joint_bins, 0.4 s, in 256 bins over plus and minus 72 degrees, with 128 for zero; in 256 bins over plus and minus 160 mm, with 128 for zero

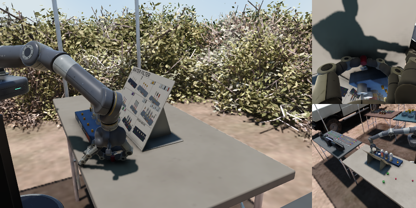R joints -5 80 -25 38 11 97 108, 760 26 10, -20 26 -94, -88 -46 6, 11, tips 0 -20 157, 30 117 163, 0 15 159, -30 110 169. Torso joints 853. Base. Camera 1301 -676 518, -42 85 -31, 90 43 -2

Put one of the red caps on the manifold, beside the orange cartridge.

125 117 127 140 127 128 127 0 128 128 128 128 121 132 128 128 128 128 126 130 128 128 128 128
